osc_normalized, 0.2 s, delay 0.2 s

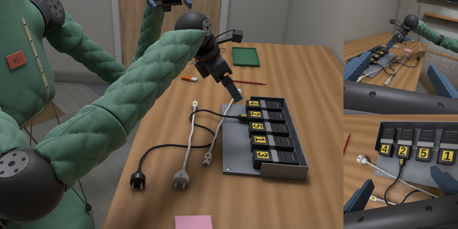R 795 -14 151, 43 38 -82, 51 -85 -13, 110. L 562 278 279, 47 -88 -7, -88 -47 -4, 110. Camera 853 -899 576, -20 83 -51, 97 24 1

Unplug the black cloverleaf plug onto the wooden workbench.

[0.030, -0.027, -0.048, -0.060, -0.002, -0.048, -1.00, 0.000, 0.000, 0.000, 0.000, 0.000, 0.000, -1.00]
